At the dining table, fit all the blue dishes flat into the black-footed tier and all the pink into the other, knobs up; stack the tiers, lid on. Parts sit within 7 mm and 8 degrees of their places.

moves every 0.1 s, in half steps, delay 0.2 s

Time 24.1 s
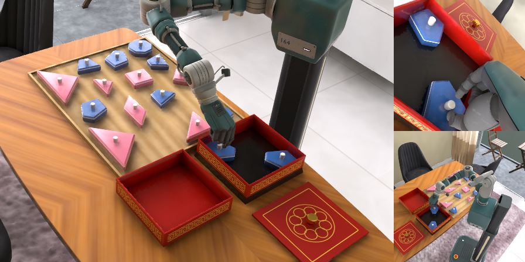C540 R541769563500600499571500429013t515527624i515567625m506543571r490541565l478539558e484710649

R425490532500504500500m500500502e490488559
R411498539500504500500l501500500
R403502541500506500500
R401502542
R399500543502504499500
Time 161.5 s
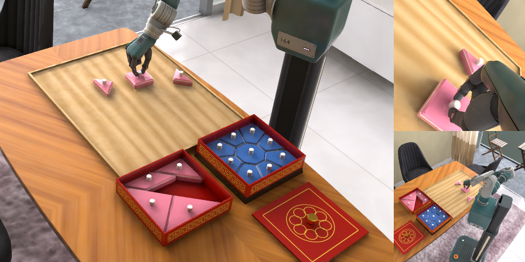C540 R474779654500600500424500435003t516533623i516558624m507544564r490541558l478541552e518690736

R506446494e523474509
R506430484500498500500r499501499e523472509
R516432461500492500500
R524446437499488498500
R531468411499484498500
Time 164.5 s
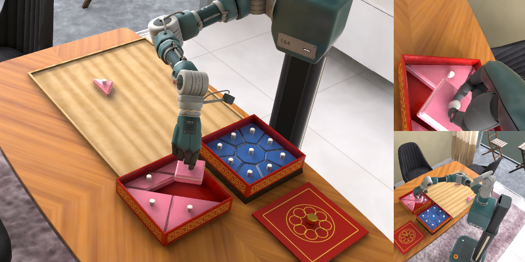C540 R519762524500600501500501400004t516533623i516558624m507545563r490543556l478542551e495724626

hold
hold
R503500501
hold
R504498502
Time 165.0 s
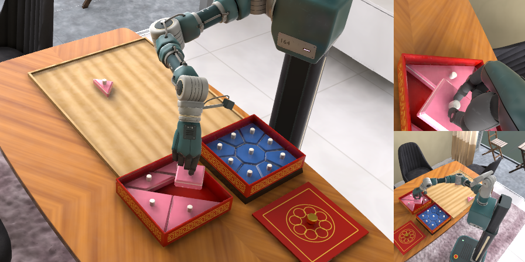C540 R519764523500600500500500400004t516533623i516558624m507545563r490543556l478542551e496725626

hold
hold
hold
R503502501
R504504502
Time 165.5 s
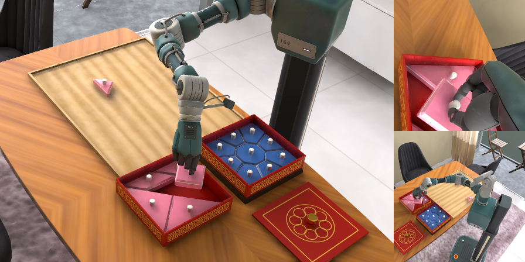C540 R519764523500600500500500400004t516533623i516558624m507545563r490543556l478542551e496725626

R504510502
R504518502498500501500
R504530502
R503536501
R503540501
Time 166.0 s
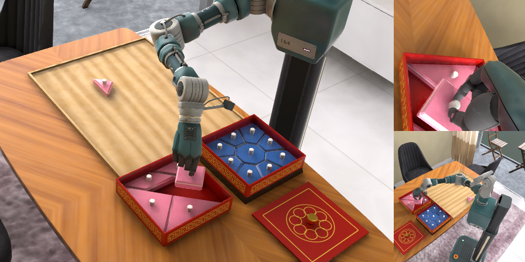C540 R520767523499600499500499400004t516533623i516558624m507545563r490543556l478542551e496727627

R504538500
R503534501
R501526502
R501520502t502506499i500495499e500498500
R503514501
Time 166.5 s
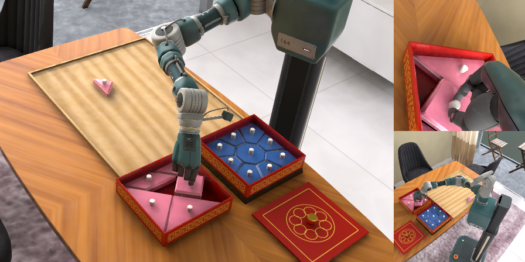C540 R520776523499600499500499400004t516533623i516558624m507545563r490543556l478542551e497730627

hold
Ri501494498
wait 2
Rt500503499i500497499
Rt500501500i500501500
Rt500499500
Rt501498500i500502500
Rt501497500i500502500
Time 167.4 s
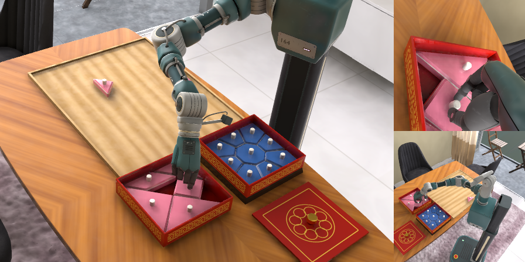C540 R520778523499600499500499400005t516532624i516560625m507545563r490543556l478542551e498731627

Rt500498500
Ri499503500m500499503r500499502l500499502
Rt499499500m500500504r500499504l500499503
R501492502i499503500m500497506r501497505l501498505
R501478502i500502501m500500507r500499506l500499503
R501460502t499498501i500502501m500500505l501498504
R499444506i500502500m500501504r500501503
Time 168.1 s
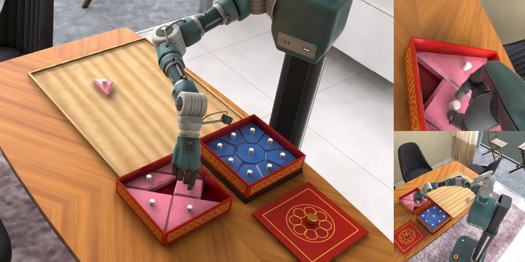C540 R520777523499600499500499400009t516529624i515565625m507543568r490540561l478540555e497731627

R489444519500498500500i500501500r500500502l501499503
R475456542500494500500t500499500m499500502r500500502
R458476565500492500500m499500502
R446490582500490500500
R441498593502490499500e462484593
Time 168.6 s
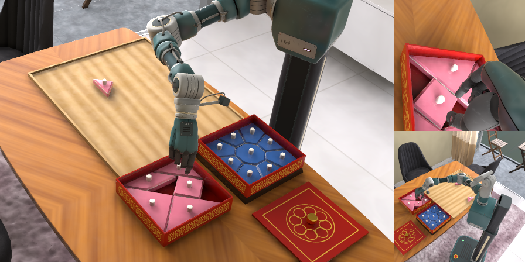C540 R516765529499600499503499400013t515527625i515567626m506543573r490540565l479539559e494726631

R440502596503490501500e468480594
R441500593501490502500
R441502593502490499500
R439500594502488499500
R439500594502488499500
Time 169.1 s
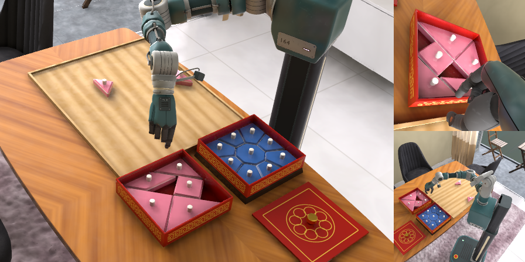C540 R500764553499600499512499401013t515527625i515567626m506543574r490540566l479539559e485723656

R439500594500490500500
R441500593500490500500
R442500595502490499500
R440502596502490499500
R439502594500490500500
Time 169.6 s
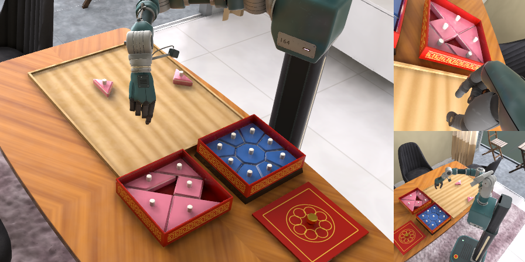C540 R484764578499600499522499402013t515527625i515567626m506543574r490540566l479539559e484718680

R439500594501488502500
R441500593503488501500
R441500593502490499500
R440500596500490500500
R440500596500490500500
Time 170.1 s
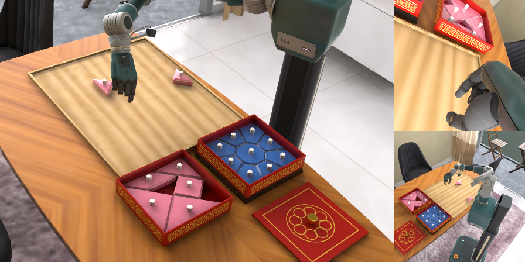C540 R467764603500600500531500405013t515527625i515567626m506543574r490540566l479539559e488711698

R442500595503490501500
R443500592503488501500
R447506587500490500500
R453514575500492500500
R468522557503494501500
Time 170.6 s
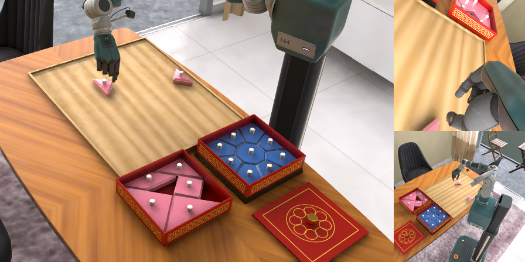C540 R451764627500600500540500408013t515527625i515567626m506543574r490540566l479539559e492705708

R482530531503496501500
R493526512
R499514503
hold
hold
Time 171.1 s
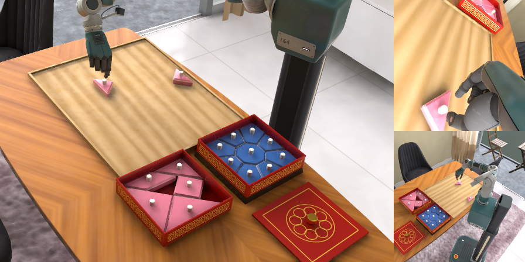C540 R444770637500600500543500410013t515527625i515567626m506543574r490540566l479539559e492705708

R504506502
R502516503t500501500i500499500
R502524503
R504530502498500501500t500502500i500498500
R504530502
R504528502t500503500i500496500
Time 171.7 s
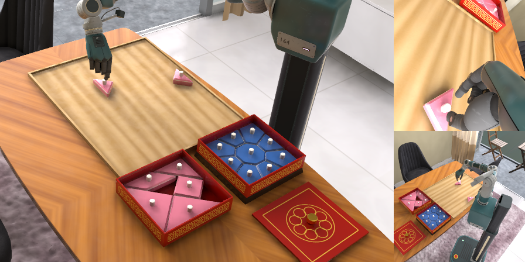C540 R444773638500600501543501410013t515527625i515567626m506543574r490540566l479539559e492706708

R503520501t500504499i500496499
R503512501t501508498i501492498m500500498r500500498l500501498
R503506501t500502499i500498499m500501500r500499500l500500501
Rt500504499i500496499m500500499r500500499l500500499
Rt500506499i500494499m500500497r500500497l501500497
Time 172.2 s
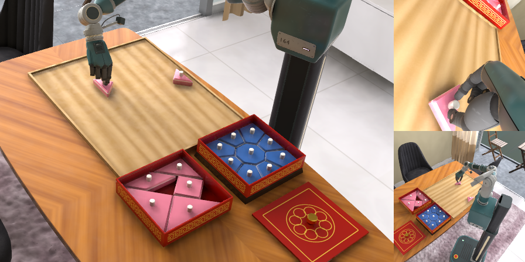C540 R444778638499600500543500410005t515532624i516562625m506543574r490540565l479539559e491707707

Rl501501497
Rm500500497r500500497l501501497
Rt501507498i501493498m500500497r500500497l500501498
Rm500500497l500500498
Rm500500497r500500497l500500498
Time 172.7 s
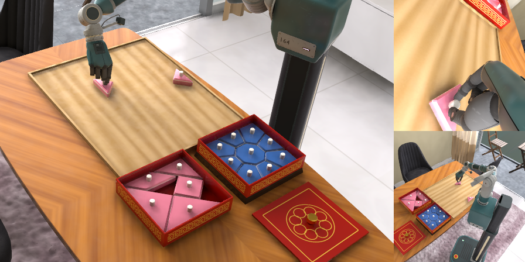C540 R445779638499600500543500410002t515534624i516559625m506543570r490540562l479540555e491707707

Rm500500497r500501497l500501498
hold
Rm500500497r500501498l500501498
R503500501
R502496499499500498500
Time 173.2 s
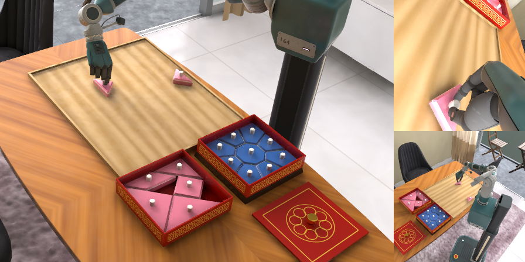C540 R445779638499600500543500410002t515534624i516559625m506544566r490541558l478541552e491707707

R502484499m500501499r499501499
R502468499500500500500
R503446498
R509430492500504500500
R518430472500512500500
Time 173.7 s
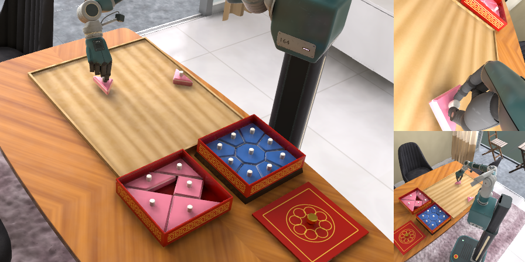C540 R444774638500600500543500410003t515534624i516559625m506544563r490542556l478541551e491707707

R528442451500520500500
R539462427500528500500
R546480413500534500500
R550492404500536500500
R550498404500538500500
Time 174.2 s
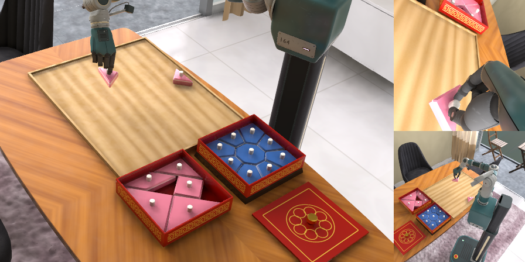C540 R452760623500600500524500403003t515534624i516559625m506545563r490542556l478541551e492704709

R553500404498538501500
R553500404497538499500e483520463
R553500404499538498500e480522454
R551500405500538500500
R551500405500538500500
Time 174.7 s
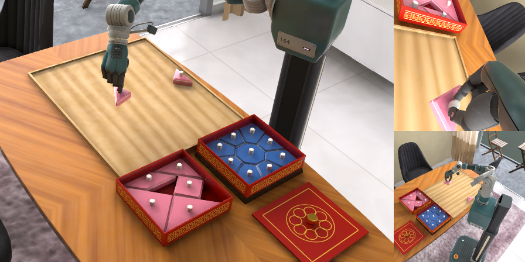C540 R463759600501600500494500400003t516534624i516559625m506545563r490542556l478541551e489708703

R551500405500538500500
R553500404498540501500
R553500404498540501500
R554500406500538500500
R551500405501538502500
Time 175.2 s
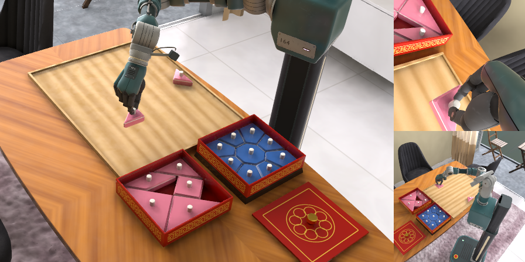C540 R478759572501600500458500409003t516534624i516559625m506545563r490542556l478541551e484719677

R551500405501538502500
R551500405500538500500e520510375
R554500406500538500500
R552500407499536503500
R553500409499536503500
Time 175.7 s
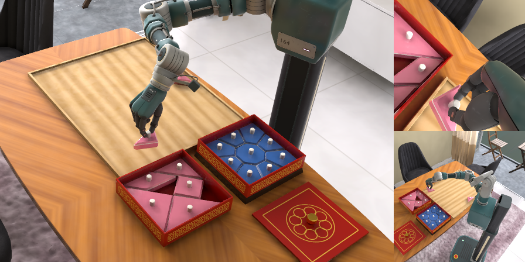C540 R489759550501600500432501427003t516534624i516559625m506545563r490542556l478541551e486724652

R551502413500536500500
R546506420500532500500
R538514433501526502500
R525520458499518503500
R515526479
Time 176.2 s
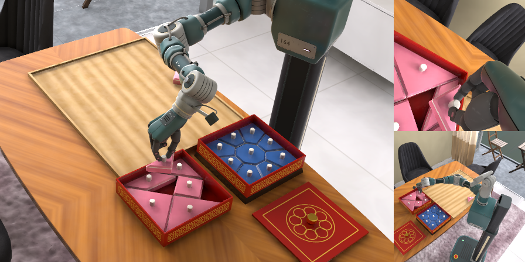C540 R502760525501600500412501453003t516534624i516559625m506545563r490542556l478541551e502725617

R504520495e506498491
R504508500500500500500
R503498501
hold
hold
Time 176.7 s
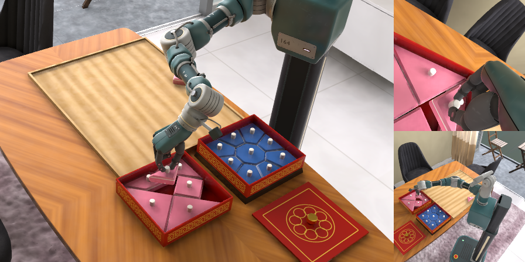C540 R503764522500600500410500457003t516534624i516559625m506545563r490542556l478541551e505725614

hold
R501502502t499507498i501493498r500501499
R502506499499498503500
R502512499499496503500
R503518501
R501528502
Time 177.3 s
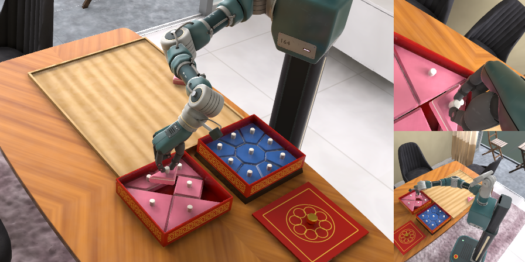C540 R503765522499600500411499455003t514534624i516559625m506545563r490543556l478541551e505726614

R503536501
R503542501
R503540501t501506499
R503534501
R503528501
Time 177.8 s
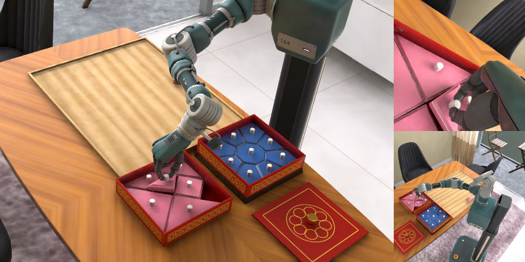C540 R503773522499600500411499455003t514534624i516559625m506545563r490543556l478541551e506729614

R501520502499500503500t501507498i502492498
R501512502
R503506501
hold
R503506501
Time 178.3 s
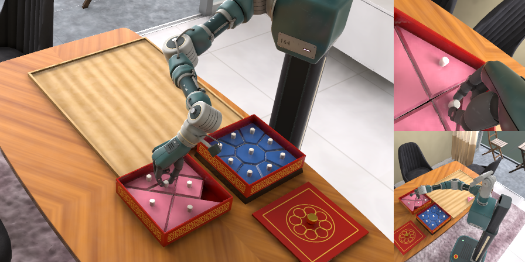C540 R503778522498600500411498455003t516534624i517559625m506545563r490543556l478541551e507732615

hold
R503500501
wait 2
R503502501
Ri500493498
Rt500503499i500497499
Rt500499500i500501500
hold
Rt500498500i500502500
Rt500498500i500502500
Rt500496500i500503500
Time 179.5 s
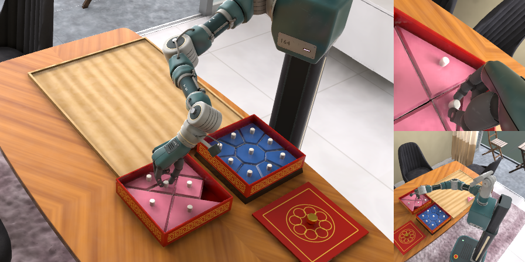C540 R503778521498600500411498455005t515533624i516561625m506545563r490543556l478541551e507732615

Rt500497500i500503500m500500502r500499502l500499502
Ri499502500r500499504l500499503
Ri499502500m500499507r500498507
Ri499501500m500499504l501499505
R501490502m500500503r500500503
R501476502t500498500i500501500m500499504r500500502l500500503
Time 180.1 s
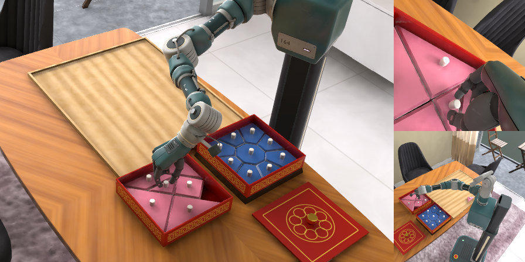C540 R503778521498600500411498455010t515529624i516565625m506544566r490541560l478540554e507732615

R503456505500498500500r500500502l500500502
R502444511500496500500r500500502
R502448532500490500500i499500500m500501502r500500502
R505464559500480500500l501500501
R506482587500470500500e439494587
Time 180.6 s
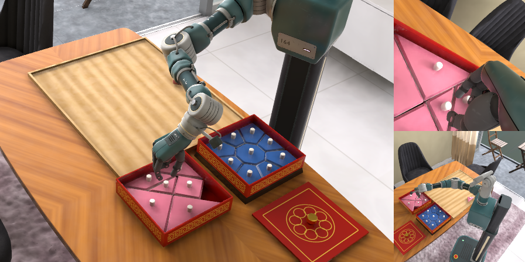C540 R503768523498600500412498453012t515527624i516567626m506542572r490541565l478540558e503729617

R505494604502466499500m500501501e438496604
R508500612502462499500e443496618
R509502613501460497500e451492624
R509502613501460497500e459484629
R506502613502462499500e467476633
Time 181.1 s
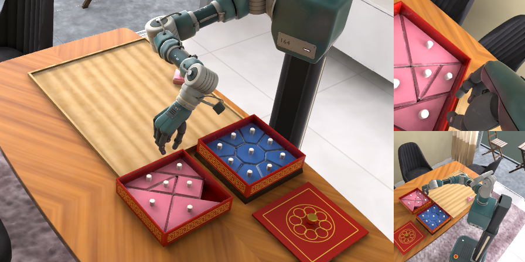C540 R504765548498600499429498430013t515527624i515567626m506544574r490540566l479540559e489728645

R506502613500462500500
R509502613500460500500
R509502613502460499500
R507502614502460499500
R507502614502460499500
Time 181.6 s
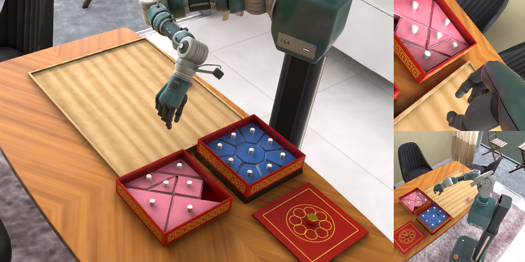C540 R506765575499600499454498411013t515527624i515567626m506544574r490540566l479540559e484723674

R507502614502462499500
R506502613502462499500
R507502614502460499500
R507502614501460497500
R507502614501460497500e583416596
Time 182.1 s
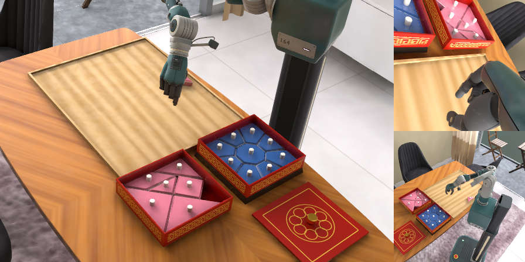C540 R508765605499600500488500401013t515527624i515567626m506544574r490540566l479540559e492705708

R505502611500462500500e586432582
R504502609500464500500e587452572
R505504611502462499500e587472565
R507502610502462499500
R507508600501464497500
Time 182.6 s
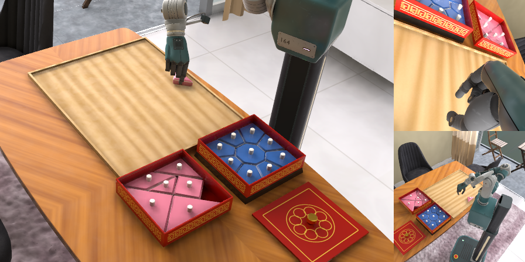C540 R509765634500600500522500403013t515527624i515567626m506544574r490540566l479540559e513686731

R507516588501468497500
R504526562502478499500
R500532533503488501500
R500526512
R499514503
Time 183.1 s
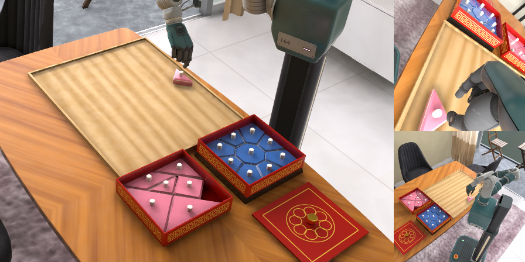C540 R511767658500600499549499413013t515527624i515567626m506544574r490540566l479540559e530685742

hold
hold
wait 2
R501502497
R500504496
hold
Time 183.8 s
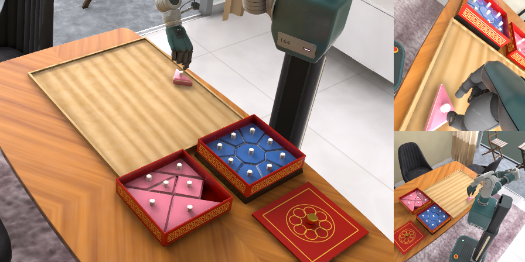C540 R511770660500600500551500414013t515527624i515567626m506544574r490540566l479540559e529685742

hold
hold
R502508499
R502516499
R503524498
R503528498t500501501i500498500
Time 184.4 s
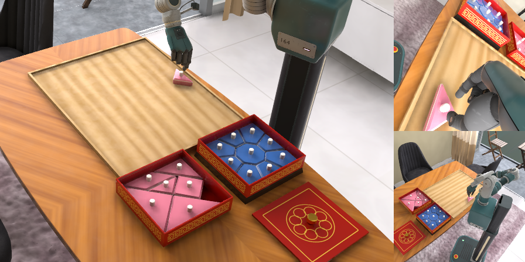C540 R511771660500600500551500414013t515527624i515567626m506544574r490540566l479540559e528686742

R502528499t500503500i501495499
R501526497498500501500t500501500i500497500
R502520499t500502499i500498499
R502514499500500500500t500506499i500495499m500500499r500500499l500500499
Rt500499500i500499500m499500500r500499500l500499500
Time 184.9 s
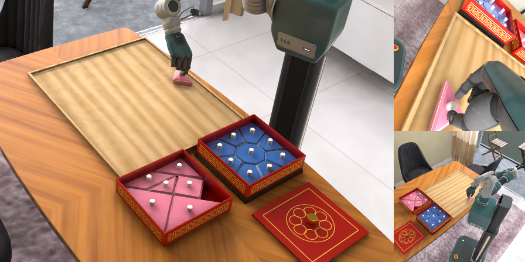C540 R511778659500600500551500414010t515529624i515563625m506544574r490540566l479540559e525687740

Rt500503499i500497499m500500499r500500499
Rt500504499i500496499m500500497r500500497l500500498
Rt501507498i501494498l501500497
Ri501494499m500500497r500500497
Rm500500497r500500497l501501498
